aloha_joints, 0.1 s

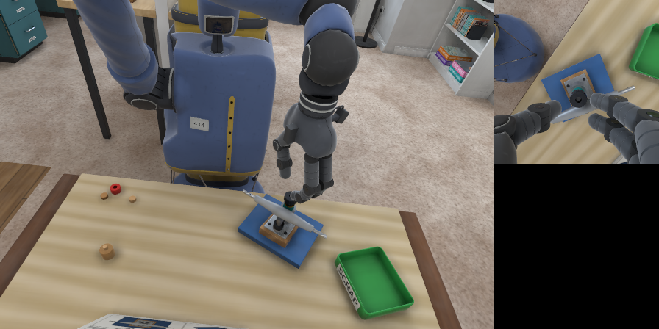R joints 148 2 -106 95 -70 57 155, 570 193 174, -1 0 -100, 87 49 -1, 36, tips 0 -32 176, 15 27 177, -15 27 177. Torso joints 225. Camera 1000 58 625, -72 6 -69, 0 100 8
[2.580, 0.036, -1.858, 1.652, -1.230, 0.992, 2.703, 0.24, 0.000, -0.032, 0.176, 0.015, 0.027, 0.177, -0.015, 0.027, 0.177, 0.225]

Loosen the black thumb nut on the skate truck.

[2.578, 0.038, -1.856, 1.654, -1.229, 0.988, 2.704, 0.19, 0.000, -0.031, 0.177, 0.015, 0.030, 0.178, -0.015, 0.029, 0.178, 0.225]
